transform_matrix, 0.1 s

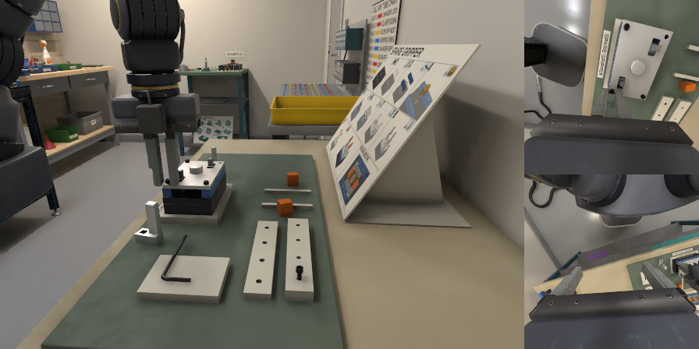R 273 -121 320, 0 0 -100, 0 100 0, 110. L 407 196 83, 0 0 -100, 94 33 0, 12. Base. Camera 693 -208 266, -29 89 -36, 95 31 -1
right matrix: -1.000 0.000 -0.002 0.273 0.000 1.000 -0.001 -0.121 0.002 -0.001 -1.000 0.320; gripper: 0.110
left matrix: -0.333 0.943 0.000 0.407 0.943 0.333 -0.001 0.196 -0.001 0.000 -1.000 0.083; gripper: 0.012
base: 0.000 0.000 0.000

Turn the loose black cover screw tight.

right matrix: -1.000 0.000 -0.001 0.273 0.000 1.000 -0.001 -0.121 0.001 -0.001 -1.000 0.320
left matrix: -0.680 0.733 0.000 0.409 0.733 0.680 -0.001 0.198 -0.001 -0.001 -1.000 0.084; gripper: 0.000
